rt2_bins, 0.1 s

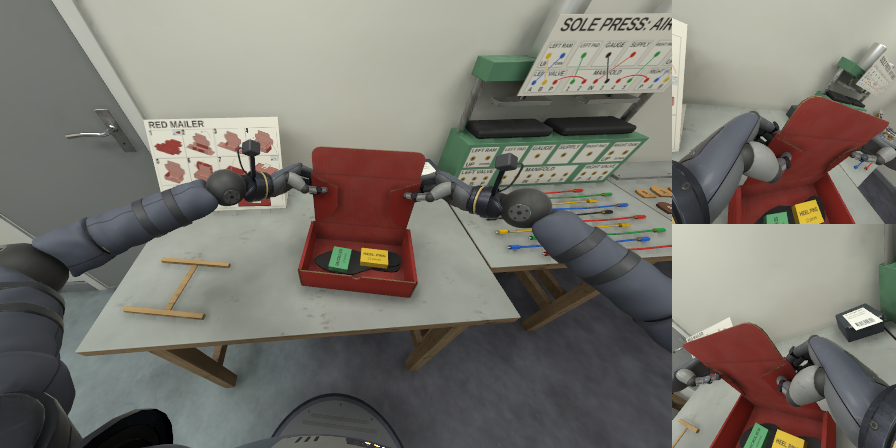R 575 -121 205, 2 91 -42, 100 0 3, 2, tips 14 43 120, 20 60 124, 4 61 123, -13 62 122, -27 64 110. L 579 81 203, 1 -90 -43, -100 0 -2, 4, tips 14 -42 120, 21 -61 123, 4 -62 123, -12 -62 122, -27 -64 109. Base. Head 6 46. Camera 131 8 544, 69 7 -72, 10 -99 0

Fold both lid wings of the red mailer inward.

0 129 129 127 128 128 128 255 128 130 127 128 127 128 128 127 127 128 127 128 128 127 127 129 127 128 128 128 128 255 129 127 128 128 129 128 128 128 128 128 128 128 128 128 128 128 128 128 128 128
